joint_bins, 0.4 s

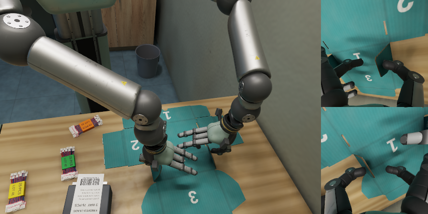R joints 80 -6 -106 47 -59 8 88, 618 93 858, 5 23 -97, 53 82 22, 40, tips 0 -27 129, 23 102 129, 0 31 130, -23 103 129. L joints 81 31 -106 56 -65 18 -4, 629 255 856, -6 -23 -97, 53 82 -22, 40, tips 0 27 129, 23 -102 129, 0 -31 131, -23 -102 129. Torso joints 804. Base. Camera 853 -89 1515, -54 33 -77, 42 90 9

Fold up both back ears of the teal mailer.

112 125 138 110 149 128 136 95 128 124 129 128 128 128 128 128 128 128 128 128 117 125 128 119 142 149 99 96 128 133 128 128 128 128 128 128 128 128 128 128 128 128 128 128
